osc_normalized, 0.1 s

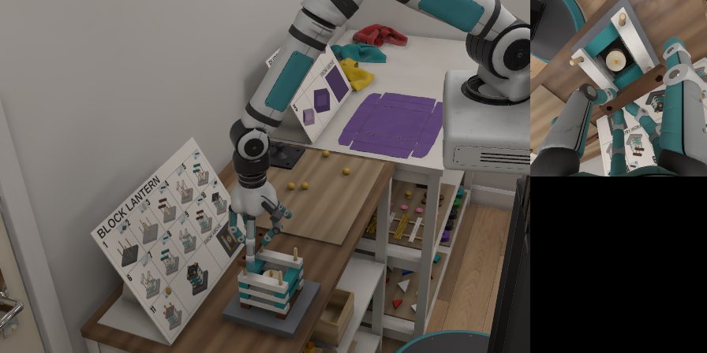R 548 251 161, 0 0 -100, 98 -21 0, 21, tips 0 -19 146, 94 -31 143, 11 15 146, -11 15 146, -100 -32 140. Base. Camera 230 1394 1074, 21 -82 -54, -98 -21 -5

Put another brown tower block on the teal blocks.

[0.002, 0.001, -0.031, 0.000, 0.000, 0.000, 0.92, 0.000, 0.000, 0.000, 0.000, 0.000, 0.000, 0.000, 0.000, 0.000, 0.000, 0.000, 0.000, 0.000, 0.000, 0.000, 0.000, 0.000, 0.000]
